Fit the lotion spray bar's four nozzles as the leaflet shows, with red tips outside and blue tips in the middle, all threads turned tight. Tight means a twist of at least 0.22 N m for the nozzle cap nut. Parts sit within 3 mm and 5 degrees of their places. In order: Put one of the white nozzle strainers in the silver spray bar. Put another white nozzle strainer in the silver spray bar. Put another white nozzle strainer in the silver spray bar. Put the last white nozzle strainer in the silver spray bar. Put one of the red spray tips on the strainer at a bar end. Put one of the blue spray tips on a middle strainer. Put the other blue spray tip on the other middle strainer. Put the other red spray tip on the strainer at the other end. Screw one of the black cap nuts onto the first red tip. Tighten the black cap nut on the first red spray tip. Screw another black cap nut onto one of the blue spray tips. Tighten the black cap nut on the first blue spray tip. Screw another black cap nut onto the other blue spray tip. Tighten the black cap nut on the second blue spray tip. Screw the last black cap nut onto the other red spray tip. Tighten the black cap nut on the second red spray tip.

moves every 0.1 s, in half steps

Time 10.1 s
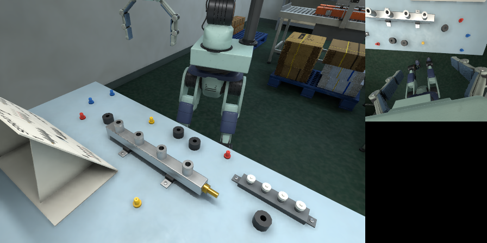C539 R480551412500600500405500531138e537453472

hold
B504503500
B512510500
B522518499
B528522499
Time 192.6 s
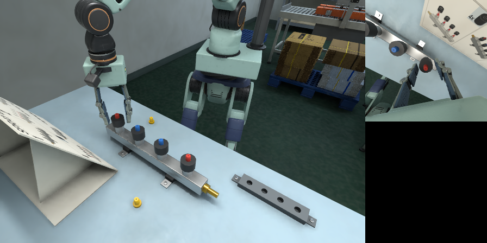C539 R456595372500600500405500469052e513479418

R500500500498382500500
R502500500498384500500
R502498500498382500500
R500500500500382500500e480500519
R500500500500382500500
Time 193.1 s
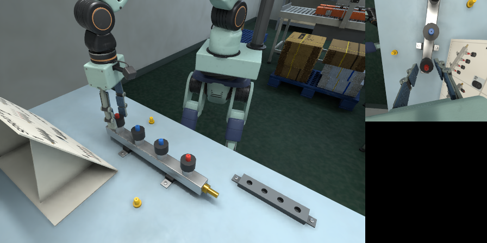C539 R455595372500600500486500401052e506478425

R501500498500382500500
R500500500498384500500
R500500500498412499460
R500500500500458498460
R502500500500488500460
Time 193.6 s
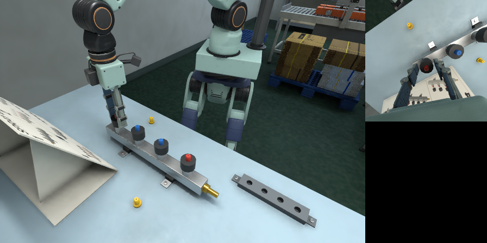C539 R455595372500600500566500425046e501479430

R502500500500500500460
R500500500500502500490
R500500500500502500490
R500500500500500500490
hold
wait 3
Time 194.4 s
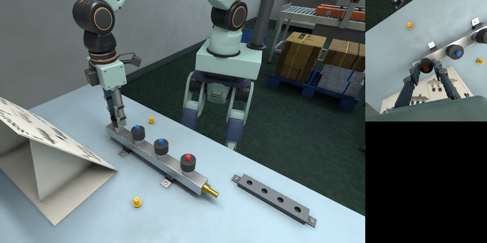C539 R456595371500600500566500425039e501478430

R500500502500548500500
R500500502500596500500
R500500502502612500500
R499500502502610500500
R499500502502612500500
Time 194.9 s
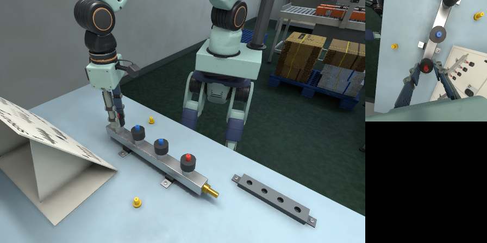C539 R456595371500600499485499401039e505478426

R499500504502614500500
R497500505502614500500
R497500505502614500500
R497500505501612498500
R497500507501614498500
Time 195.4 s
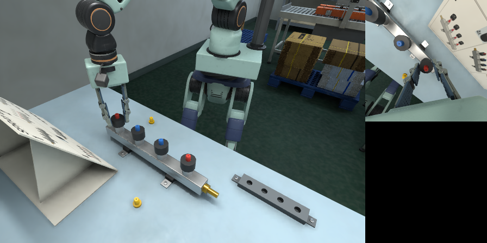C539 R456595371499600499406499466039e512478420

R497500507503612497500
R497500507503614497500
R497500507503612497500
R497500507501610498500
R497500507501610498500e524514472
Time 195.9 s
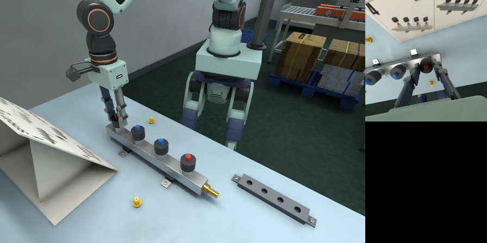C539 R456595371499600500418500557039e518480414

R498500509501612498500
R498500509501612498500
R497500507500614500500
R497500507500612500500
R497500507500612500500
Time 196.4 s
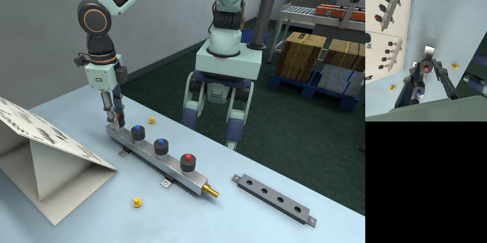C539 R456595371500600500521500598039e524484407

R497500507500612500500
R497500507500612500500
R496500507500614500500e524524472
R496500507502614501500
R495500505502612501500
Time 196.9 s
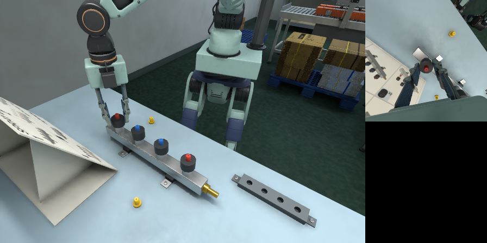C539 R456595371500600499595500530039e530489400

R495500505502612501500
R493500506502614501500
R493498506502610500500
R493498506502602500500e515530478
R491498506502592500500e512530481
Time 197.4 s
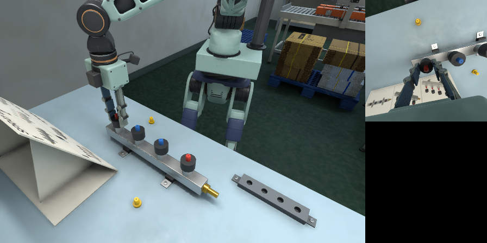C539 R457596371500600500577500436039e535496394

R491498506500578500500e507524486
R491498506500570502500
R492498508500558502500
R492500508502542501500
R492500508502526501500
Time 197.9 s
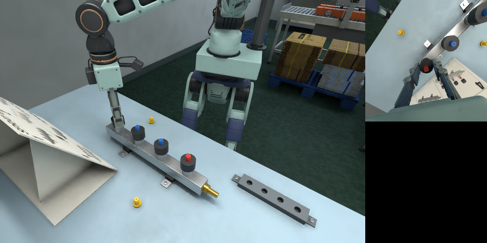C539 R457595371501600499538499407039e537500391

hold
hold
R490500509500506502515
hold
R493500506
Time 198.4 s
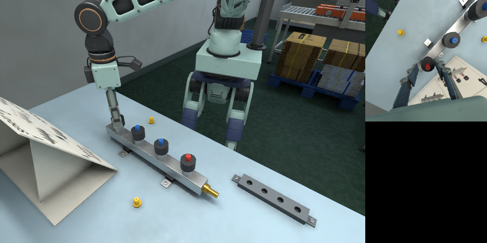C539 R456595372500600499535499406052e537500391

hold
R502498500
R500486500
R500468500500500500526
R502440500
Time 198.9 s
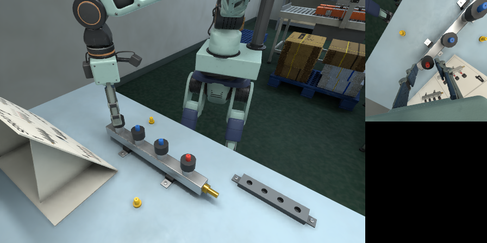C539 R456592372500600500535500406056e537499392

R507418504
R524418523
R539430542
R548454546e551460523
R545476545502500500500e547472518
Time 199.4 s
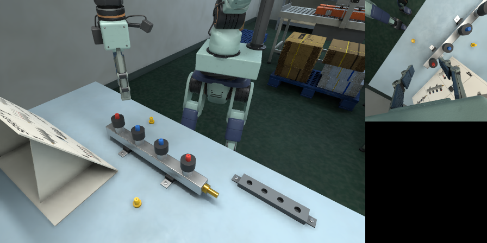C539 R464573380500600499534499406080e547486399

R532490532
R519496520
R508498508
hold
hold
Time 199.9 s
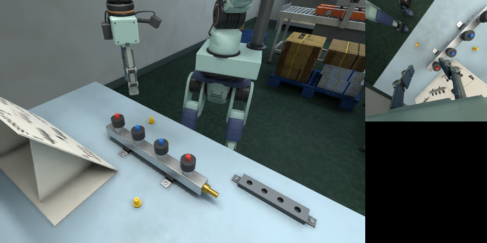C539 R468572384500600500534500406080e552483402

hold
hold
hold
hold
hold
